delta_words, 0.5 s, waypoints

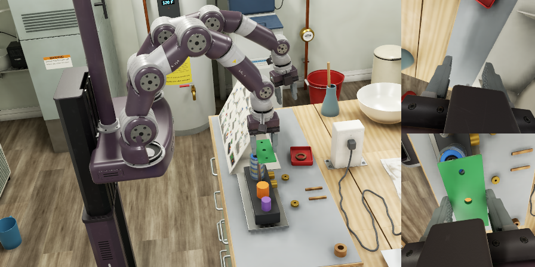R 123 912 1306, 1 100 0, 100 -1 7, 56. L 247 929 1658, 12 99 1, -96 12 -24, 51. Base. Camera 1131, -5 54 84, 100 9 0

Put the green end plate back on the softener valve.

R left 22 up 2 away 47 tipaway 1 close 7 L away 1 B500500500
